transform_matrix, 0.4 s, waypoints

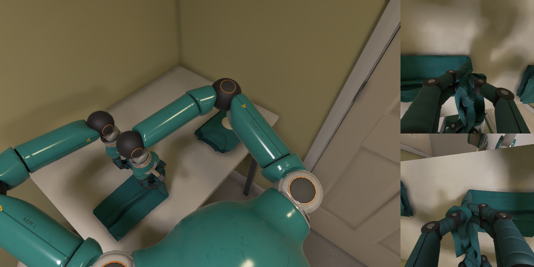R 380 59 911, 9 -20 -98, -41 89 -22, 0, tips 0 -7 142, 12 8 145, -12 10 145. L 492 114 910, 10 -20 -98, 41 -88 22, 0, tips 0 8 142, 12 -8 145, -12 -9 144. Base. Camera -85 124 1646, 60 -29 -75, -43 -90 1
right matrix: -0.908 -0.410 0.088 0.380 -0.420 0.886 -0.199 0.059 0.004 -0.218 -0.976 0.911; gripper: 0.000; thumb: 0.000 -0.007 0.142; index: 0.012 0.008 0.145; middle: -0.012 0.010 0.145
left matrix: 0.905 0.413 0.101 0.492 0.425 -0.884 -0.197 0.114 0.008 0.221 -0.975 0.910; gripper: 0.000; thumb: 0.000 0.008 0.142; index: 0.012 -0.008 0.145; middle: -0.012 -0.009 0.144
base: 0.000 0.000 0.000

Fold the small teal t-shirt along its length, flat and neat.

right matrix: -0.908 -0.397 0.135 0.366 -0.419 0.859 -0.294 0.093 0.001 -0.324 -0.946 0.891; thumb: 0.000 0.010 0.133; index: 0.012 -0.007 0.138; middle: -0.012 -0.004 0.138
left matrix: 0.905 0.400 0.145 0.477 0.426 -0.858 -0.287 0.150 0.010 0.322 -0.947 0.890; thumb: 0.000 -0.009 0.133; index: 0.012 0.007 0.138; middle: -0.012 0.004 0.138
